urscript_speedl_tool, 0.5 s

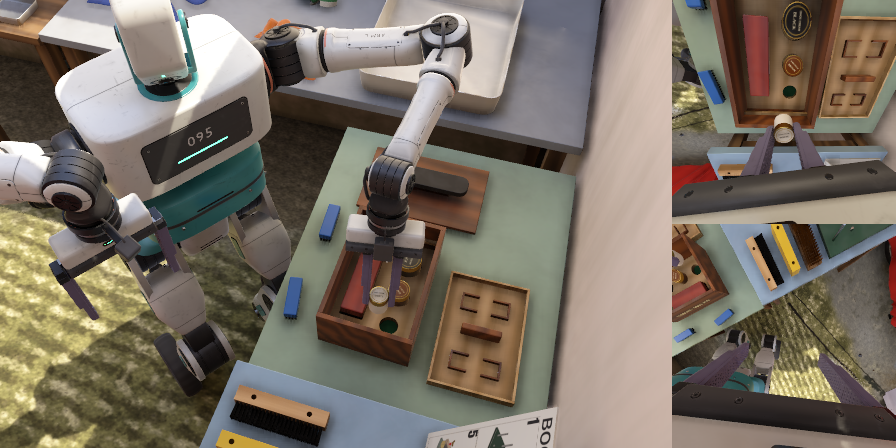R -329 853 492, 0 100 0, -80 0 -60, 128. L 63 1020 562, -5 95 -30, 99 1 -14, 35. Base. Camera 1190, -1 81 58, 100 2 0

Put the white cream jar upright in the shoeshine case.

speedl(in_tool([0.000, 0.000, 0.000, 0.00, 0.00, 0.00]), a=5) # right
rq_move(0) # right
speedl(in_tool([0.038, 0.041, 0.025, -0.02, -0.01, -0.10]), a=5) # left
rq_move(254) # left
set_base([0.000, 0.000, 0.000])
